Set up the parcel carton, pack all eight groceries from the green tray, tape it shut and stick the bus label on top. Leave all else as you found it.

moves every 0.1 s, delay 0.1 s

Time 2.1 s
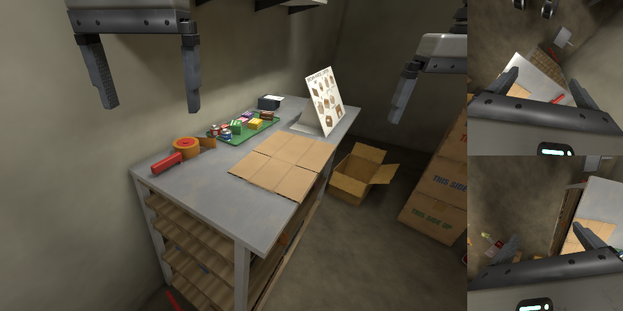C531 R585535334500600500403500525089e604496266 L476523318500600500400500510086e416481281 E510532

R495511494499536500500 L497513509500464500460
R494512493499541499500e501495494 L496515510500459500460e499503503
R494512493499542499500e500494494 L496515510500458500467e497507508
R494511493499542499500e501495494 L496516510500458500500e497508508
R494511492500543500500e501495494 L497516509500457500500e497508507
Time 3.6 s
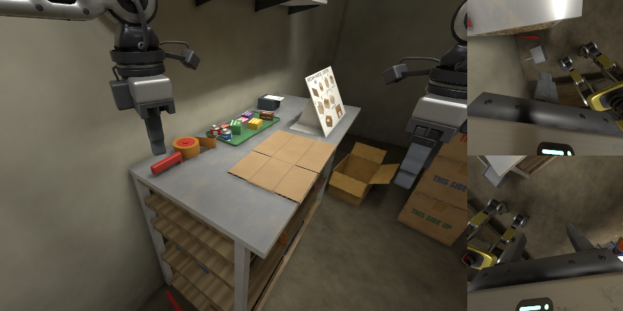C531 R576552321500600499584501554080e609495258 L470548331500600499561499421000e412491289 E510532

R494507491501543500500e506503496 L495516506501458500500e495509504
R495507491500540500500e504502496 L495515505500460500500e495510505
R496506493500531500500 L496512504500469500500
R497504495501521500500 L497508503500480500500
R499502497500510500500 L499503501501490500500
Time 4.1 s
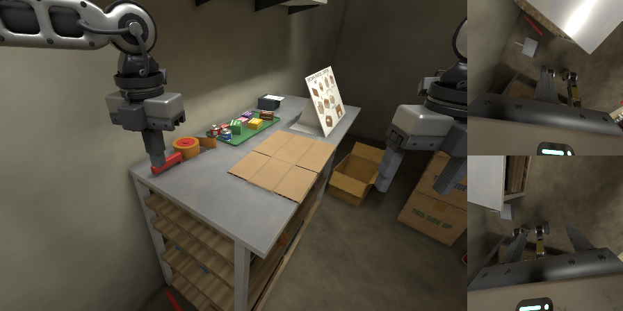C531 R573556316500600500599500488080e612496256 L467556334500600500597500477000e410496291 E510532

R500500499500503500500
hold
hold
hold
Le497508504
Le494516507
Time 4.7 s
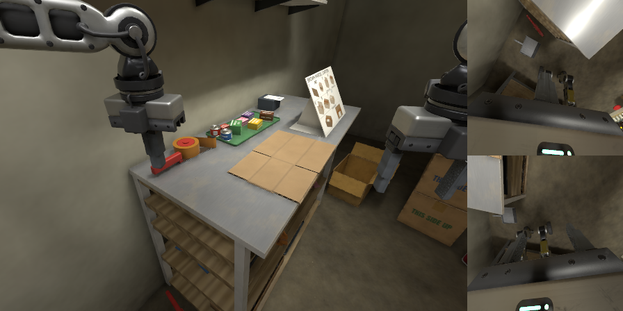C531 R573556316500600500598500483080e612495255 L467556334500600500598500482000e409496291 E510532

Le494520509
Le495520509
Le496519508
Le498518508
hold
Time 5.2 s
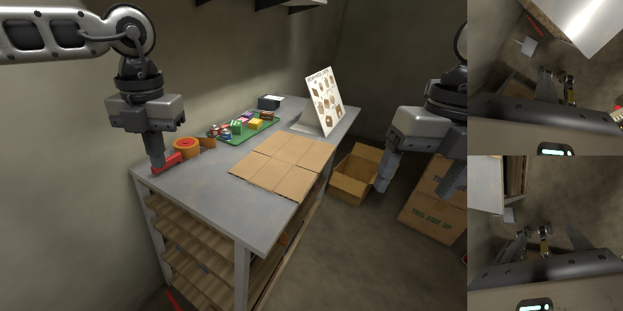C531 R573556316500600500599500483080e612495255 L467556334500600500598500482000e406505295 E510532

hold
hold
L500500500
Re505511504
Re509519506
Re509520506 L500500500
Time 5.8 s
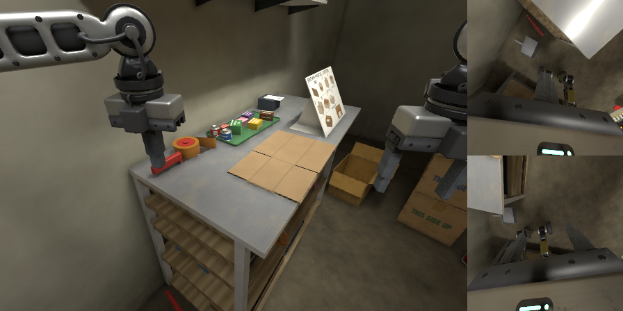C531 R573556316500600500599500483080e613497256 L467556334500600500598500482000e406508296 E510532

Re508519506
Re507520507
Re505518506
hold
hold
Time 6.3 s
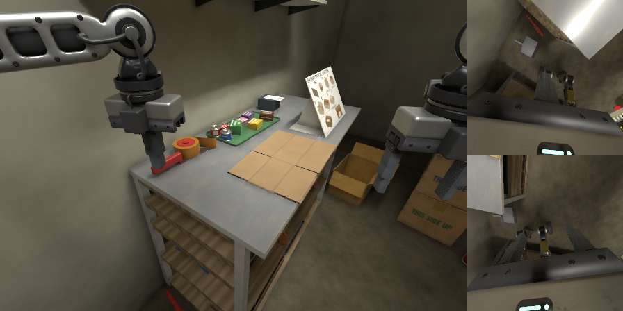C531 R573556316500600500599500483080e617508259 L467556334500600500598500482000e406508296 E510532

hold
hold
B500500499
B503500490
B507500474
B512500457
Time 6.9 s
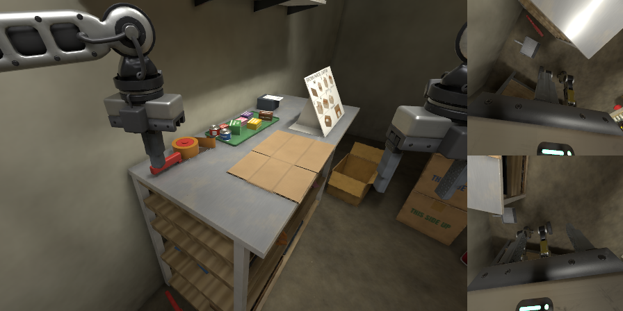C531 R573556316500600500599500483080e617508259 L467556334500600501598500482000e406508296 E510532

R502501500 L502500501 B515499444
B518499437
B518499434
B517499436
B515499444
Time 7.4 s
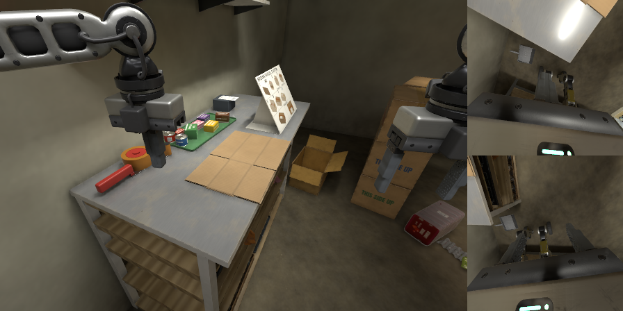C531 R573556316500600500599500483080e617508259 L467556334500600500598500482000e406508296 E510532

B512499456
B508500472
B503500488
R498499500 L498500499
hold
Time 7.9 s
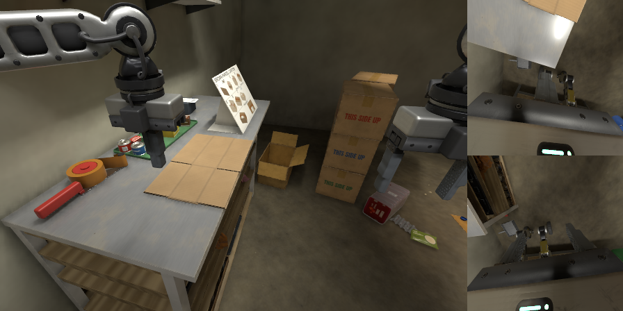C532 R573556316500600500599500483080e617508259 L467556334500600500598500482000e406508296 E510532

hold
hold
L493503501499494500540
L484508503498486499540
L473513506497476498540
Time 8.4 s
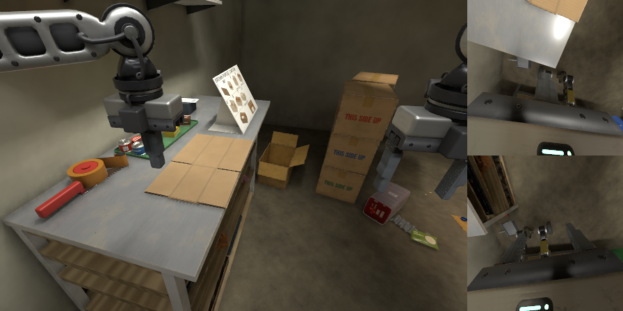C531 R573556316500600500599500483080e617508259 L466556334500600500599500486000e405508296 E510532

L465517508496468497526
L462518510495464497500
L462518511495463496500
L463517512496463496500
L464517512497463496500e484511485
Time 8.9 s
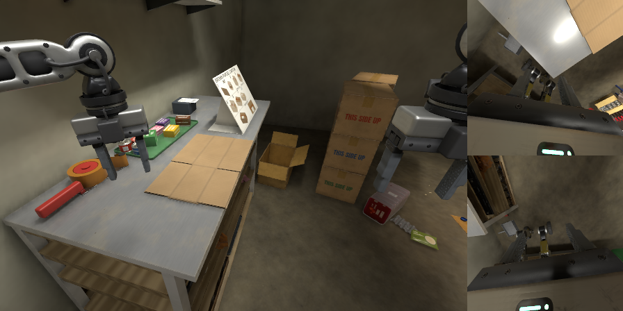C531 R573556316500600500599500483080e617508259 L448565339508600494590495543053e395516289 E510532

L465516513498462496500e486508485
L466515513498462495500
L467515513498463495500
L467516514498463495500
L467515515499462495500
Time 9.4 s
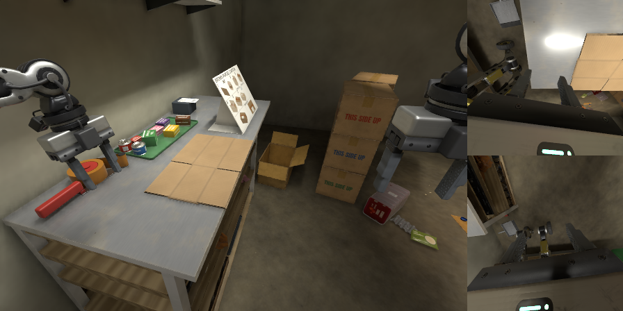C531 R573556316500600500599500483080e617508259 L429574346520598499539493592053e387522281 E510532

L466515515500462495500
L465516515500462495500
L465516516500462495500
L464517517501463495500
L462518518502463495500
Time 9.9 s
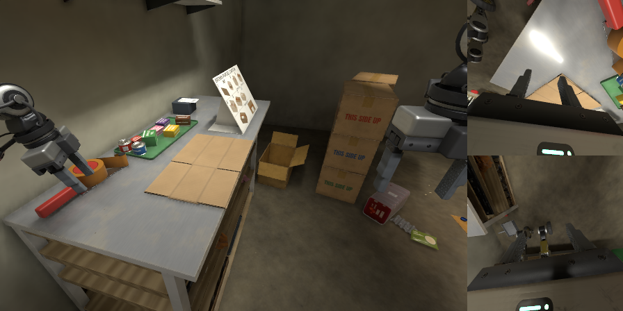C531 R573556316500600500599500483080e617508259 L410583354525596515467494594053e383528275 E510532

L459519518502463495500
L456521518502464495500e500503499
L454523518503465495500e502501505
L455523519504467495500e504502507
L464519514503474496500e504505508
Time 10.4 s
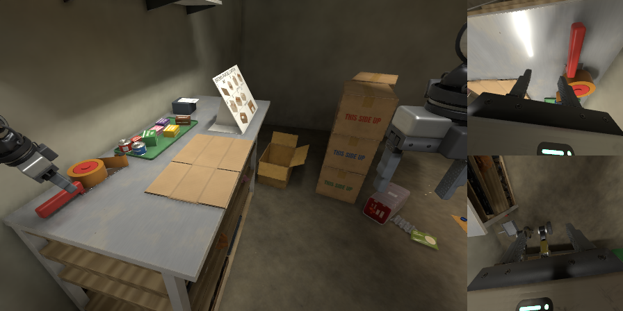C531 R573556316500600500599500483080e617508259 L387594364517593534414498551053e382530274 E510532

L476513510502483498500
L488506505501492500500
L496502502501498500500
hold
hold
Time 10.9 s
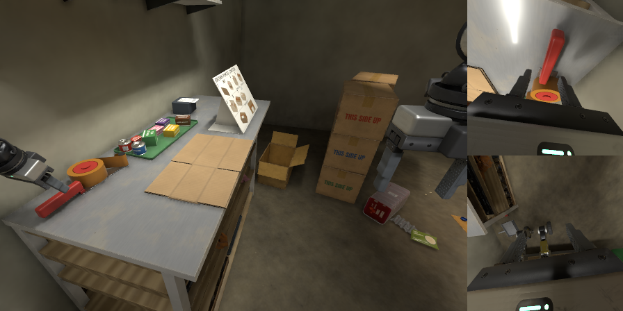C531 R573556316500600500599500483080e617508259 L375600368511591541403500525053e384532278 E510532

L502503504
L502508510
L503514517500501500500
L504517521500502500500
L504518519
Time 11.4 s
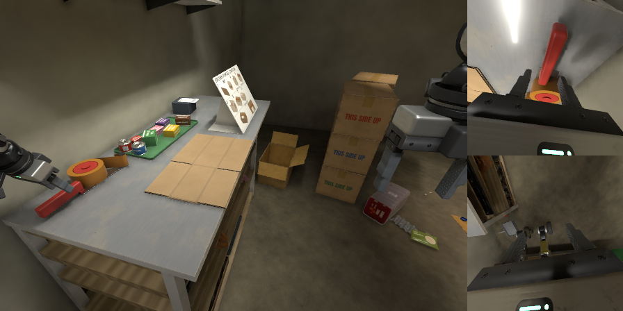C531 R573556316500600500599500483080e617508259 L375603373511590541403500525053e387533283 E510532

L503517514
L502515509
L501513507
L501510505
L501507503
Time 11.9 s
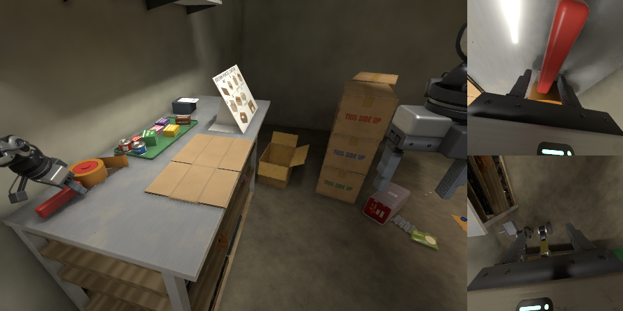C531 R573556316500600500599500483080e617508259 L377612380512591541404500527053e396540293 E510532

hold
hold
L500500500
L500500500500500500460
L500500500500500500460
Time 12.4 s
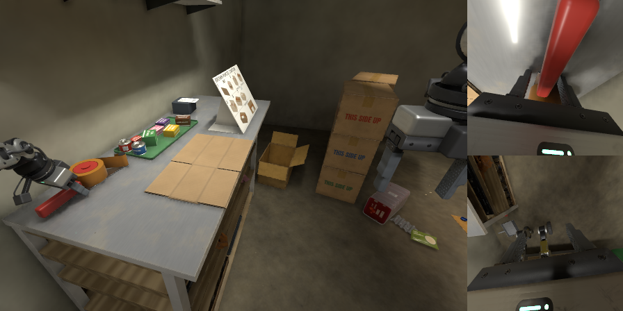C531 R573556316500600500599500483080e617508259 L377614381511591541404500527053e397542294 E510532

L500500500500500500461
hold
hold
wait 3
L500492500
L501483498500501500500
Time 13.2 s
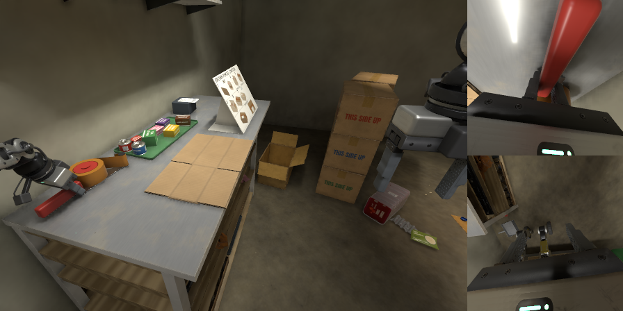C531 R573556316500600500599500483080e617508259 L377614380511591541404500526022e397542294 E510532

L505475489501503500500
L509471475501506499500
L514472463502508499500
L518474455502510498500
L522475449501511498500
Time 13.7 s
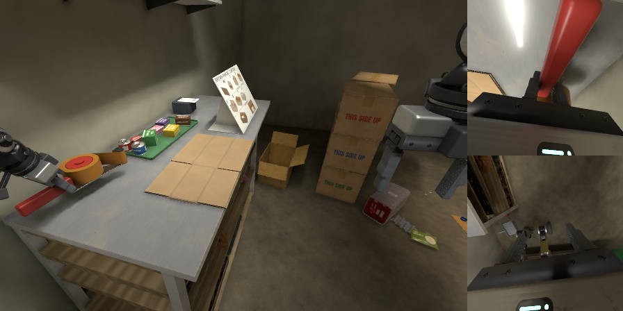C531 R573556316500600500599500483080e617508259 L382601368515591539407500536022e386532280 E510532

L523475444501511498500
L524475442501510499500
L525475441501509500500
L526476441501508500500
L527477442501506500500e502524451
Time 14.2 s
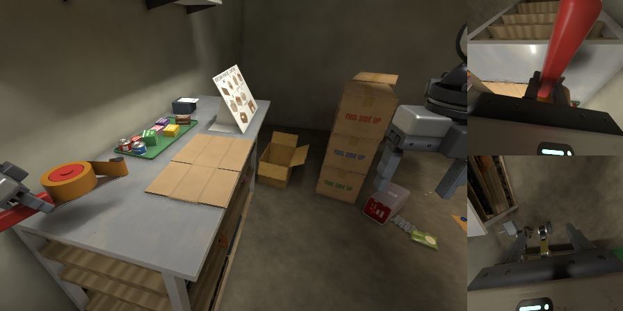C531 R573556316500600500599500483080e617508259 L395589337523590536415501553022e375540248 E510532

L523481452500505501500e504519462
L518485467e504512476
L510492482500502500500
L504496494
hold
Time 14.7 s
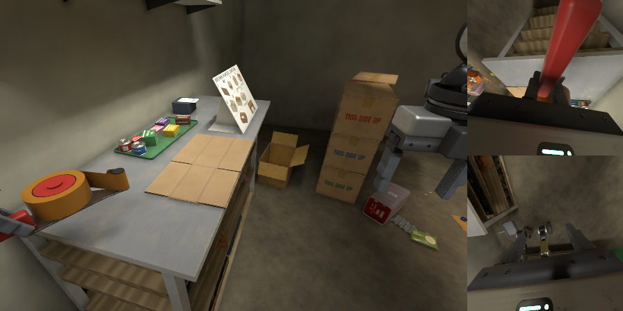C531 R573556316500600500599500483080e617508259 L404582318524591534419500558022e376548231 E510532

L500498500
hold
hold
L500499500502500499500 B500500498
B503500489
L500498500 B508500475
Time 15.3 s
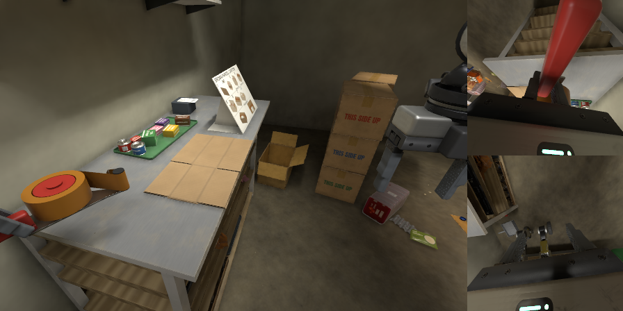C531 R573556316500600500599500483080e617508259 L404582318525591534419500558022e376548230 E510532

L501498502 B514500459
R502501500 B518499446
L502499501 B521498437
B522498432
B522499431
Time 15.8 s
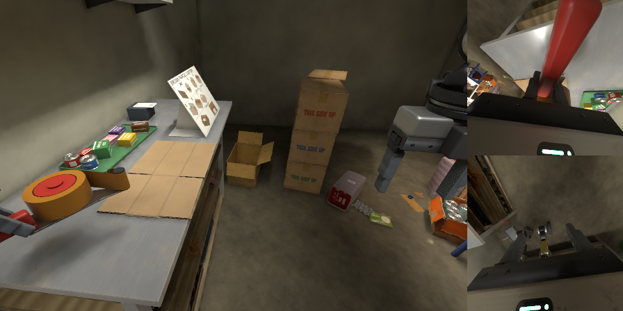C531 R573556316500600500599500483080e616508261 L404582318525591534419500558022e376548226 E510532

L500498500 B521499434
B518499441
B515499452
B511500466
R499499500 L499499499 B506500482
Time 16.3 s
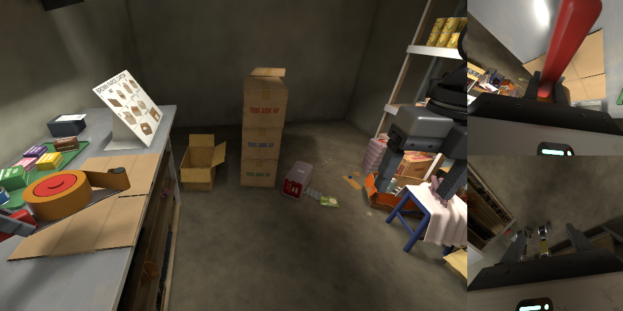C532 R573556316500600500599500483080e616508259 L404581318525591534419500558022e376548229 E510532

L498499499 B503500494
L498498498 B507500498
R500500500 B517500496
L501499501501500500500 B527500492
B535499489
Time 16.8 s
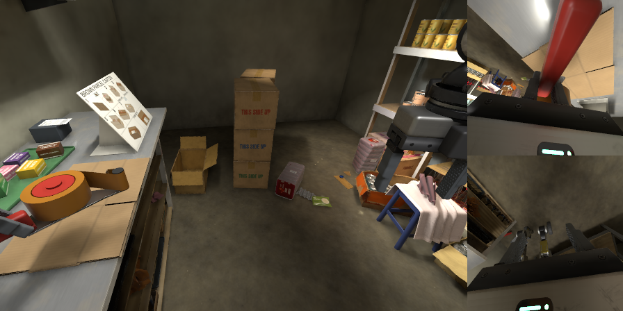C531 R573556316500600500599500483080e617508258 L404581318525590535419500558022e376549229 E510532

B543499487
B550499485
R500501501 B556500484
B560499482
B564499481
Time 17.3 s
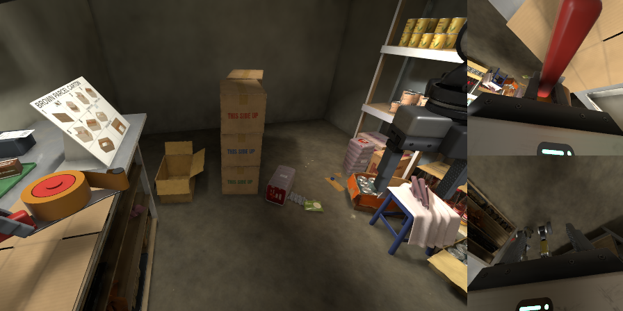C531 R573556316500600500599500483080e616508256 L404582318525591535419500558022e376549226 E510532

B567499480
L501499501 B568499479
B568498479
R501500499 B568498480
B566499481
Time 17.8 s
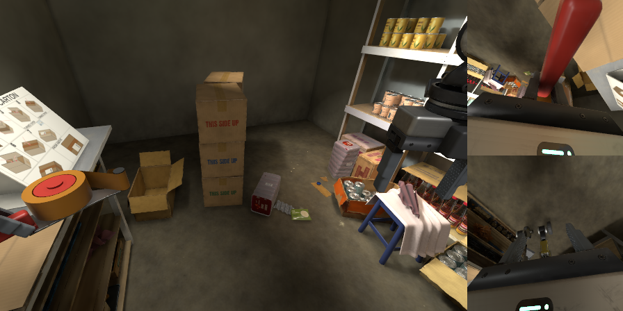C531 R573556316500600500599500483080e616508256 L404582318525591534419500558022e375548226 E510532

B562499481
L499498499 B558499482
R500499499 B553499484
B546500487
B538500489
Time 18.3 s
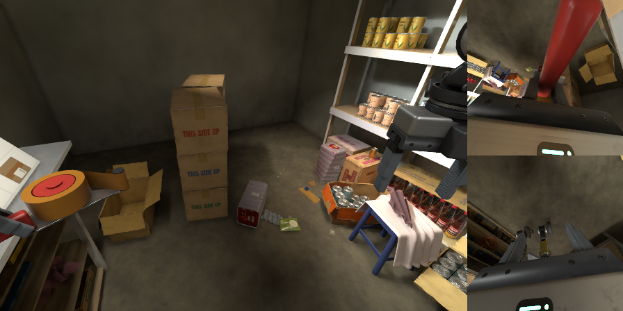C532 R573556316500600500599500483080e616508257 L404582318524591534419500558022e376548227 E510532

B531500491
B523500493
B513500496
hold
B501500503
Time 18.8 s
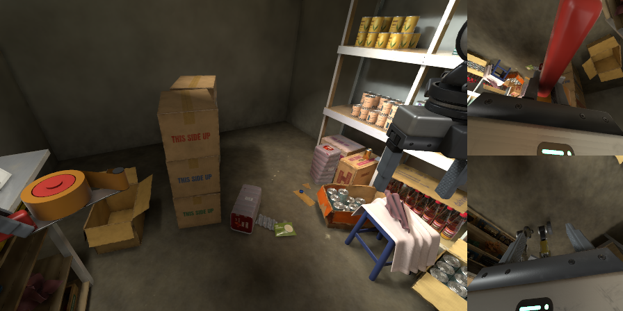C532 R573556316500600500599500483080e617508258 L404582318524591534419500558022e376548230 E510532

R500500499 B503500509
B505500515
B507500521
B509500527
B511500533
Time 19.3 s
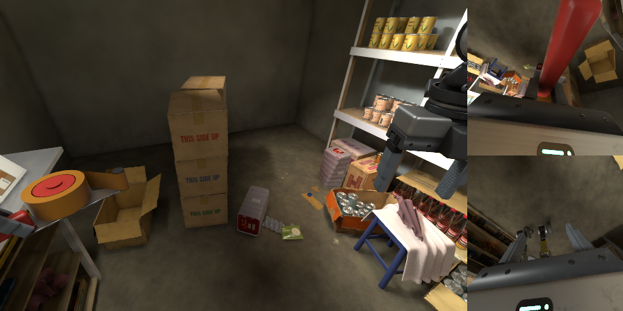C531 R573556316500600500599500483080e617508257 L404582318525591535419500558022e376548231 E510532

R500500501 L500499500 B512500539
B513501544
R499500500 B515501549
L499499500 B517501554
B518501558
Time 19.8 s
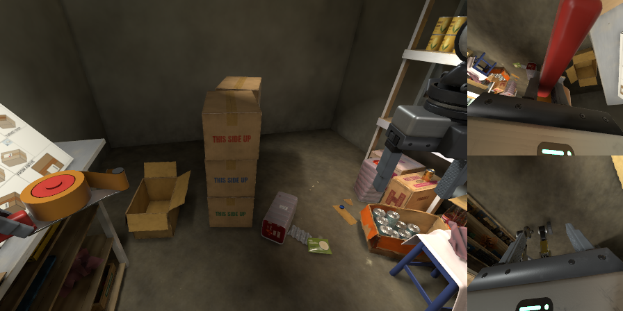C531 R572556316500600500599500483080e618508256 L404582318525591535419500558022e376549232 E510532

B519501562
B520501567
B521501571
B522501573
L500498499 B523502576
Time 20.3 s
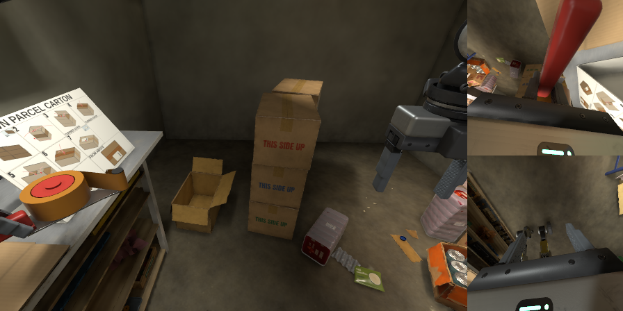C531 R572556316500600500599500483080e618508255 L404582318525591535419500558022e376549232 E510532

B524502579
B525502581
L500499500 B525502582
R500500500 B526502584
B526502585
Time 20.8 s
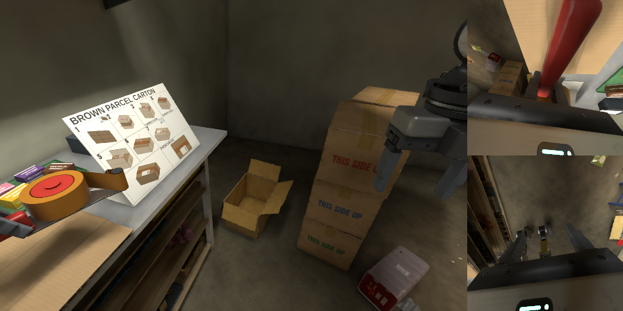C532 R572556316500600500599500483080e618508254 L404581318525591535419500558022e376549232 E510532

B526502585
L500499500 B525502584
B525502584
B525502583
B525502581
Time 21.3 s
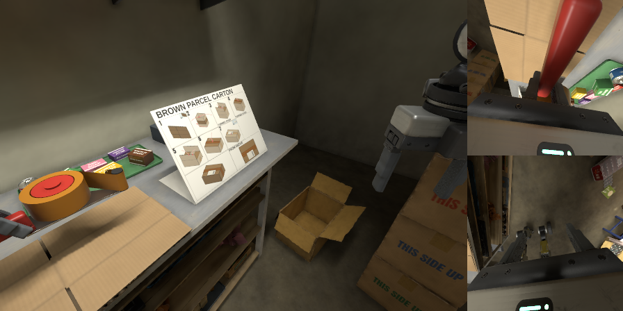C531 R572556316500600500599500483080e618508254 L404582318525591535419500558022e376549232 E510532

B524502579
B523501577
B523501575
B522501572
B521502568
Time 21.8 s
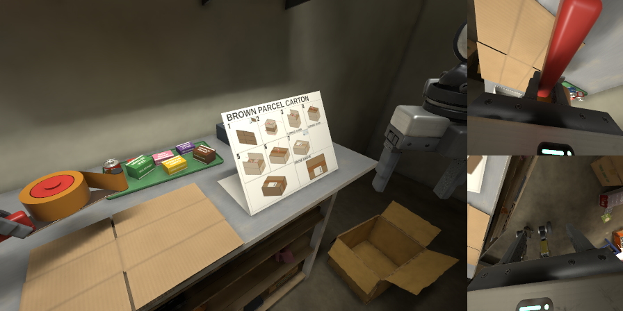C531 R572556316500600500599500483080e617508255 L404582318525591535419500558022e376549232 E510532

B519502564
B518501560
B517500556
L501498501 B516500551
B514501546
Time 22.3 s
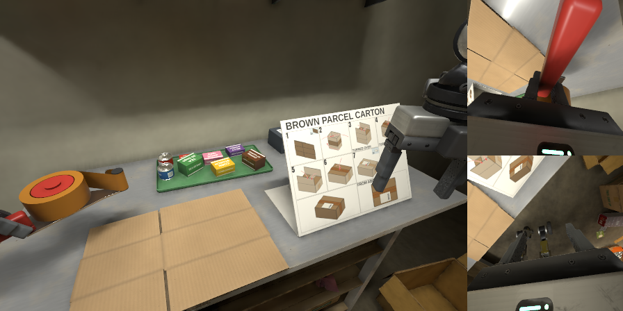C531 R572556316500600500599500483080e617508256 L404582318525591535419500558022e376549231 E510532

B512501540
B510500535
R501500499 B509500529
B507500524
L501499500 B506500518
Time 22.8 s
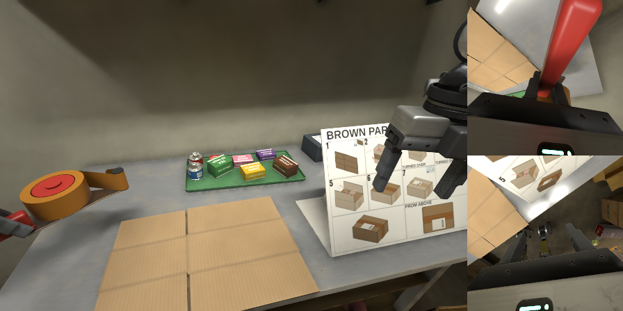C531 R572556316500600500599500483080e617508258 L404581318525591535419500558022e376548231 E510532

R501499499 L501499500 B504500512
hold
hold
L500498500
hold
